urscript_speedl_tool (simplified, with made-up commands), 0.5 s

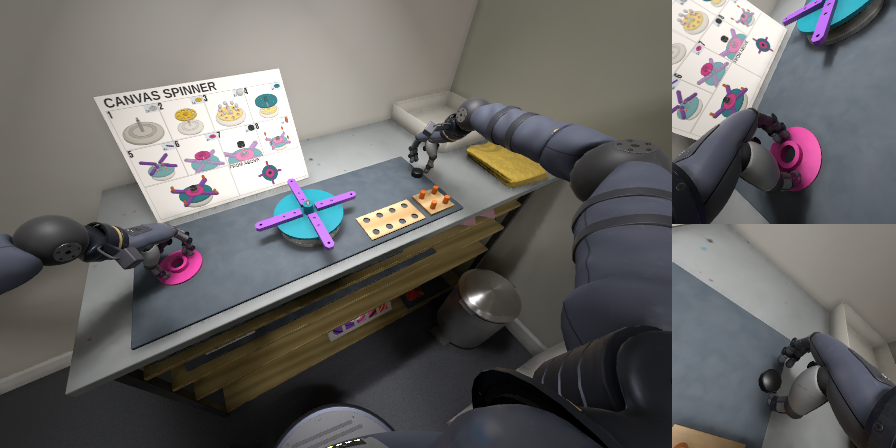R 266 455 676, 0 100 0, -39 0 92, 48, tips 15 15 124, 24 78 125, 7 78 125, -10 40 66, -22 39 60. L -362 478 323, 0 100 0, -31 0 -95, 51, tips 15 -14 124, 24 -80 125, 7 -80 125, -10 -41 66, -21 -39 59. Base. Camera 1357, 0 74 68, 100 0 0

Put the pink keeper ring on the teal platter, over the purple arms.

right: speedl(in_tool([0.000, 0.000, 0.000, 0.00, 0.00, 0.00]), a=5)
right: rq_move(128)
right: set_thumb([0.000, 0.000, 0.000])
right: set_index([0.000, 0.000, 0.000])
right: set_middle([0.000, 0.000, 0.000])
right: set_ring([0.000, 0.000, 0.000])
right: set_little([0.000, 0.000, 0.000])
left: speedl(in_tool([0.000, 0.000, 0.000, 0.00, 0.00, 0.00]), a=5)
left: rq_move(161)
left: set_thumb([0.000, -0.015, 0.000])
left: set_index([0.000, 0.020, 0.000])
left: set_middle([0.000, 0.020, 0.000])
left: set_ring([0.000, 0.000, 0.000])
left: set_little([0.000, 0.000, 0.000])
set_base([0.000, 0.000, 0.000])
